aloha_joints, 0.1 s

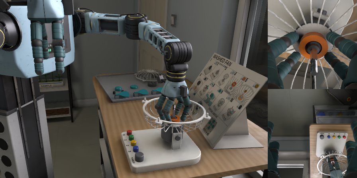R joints -14 111 44 122 -57 102 101, 342 -292 370, 0 0 -100, -57 82 1, 112, tips 19 -66 131, 19 66 131, -19 66 131, -19 -66 131. L joints 90 5 -102 57 -83 79 102, 559 18 126, 0 0 -100, 63 78 0, 40, tips 19 28 131, 19 -28 131, -19 -28 131, -19 29 131. Torso joints 737. Base. Camera 673 -687 483, -32 88 -34, 94 34 1
[1.570, 0.095, -1.786, 0.995, -1.454, 1.386, 1.784, 0.36, 0.019, 0.028, 0.131, 0.019, -0.028, 0.131, -0.019, -0.028, 0.131, -0.019, 0.029, 0.131, -0.243, 1.933, 0.771, 2.125, -0.990, 1.781, 1.764, 1.00, 0.019, -0.066, 0.131, 0.019, 0.066, 0.131, -0.019, 0.066, 0.131, -0.019, -0.066, 0.131, 0.737, 0.000, 0.000, 0.000]

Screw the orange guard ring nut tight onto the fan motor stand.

[1.597, 0.088, -1.820, 0.990, -1.414, 1.378, 2.433, 0.36, 0.019, 0.029, 0.131, 0.019, -0.028, 0.131, -0.019, -0.028, 0.131, -0.019, 0.029, 0.131, -0.240, 1.939, 0.775, 2.116, -0.984, 1.787, 1.762, 1.00, 0.019, -0.066, 0.131, 0.019, 0.066, 0.131, -0.019, 0.066, 0.131, -0.019, -0.066, 0.131, 0.734, 0.000, 0.000, 0.000]
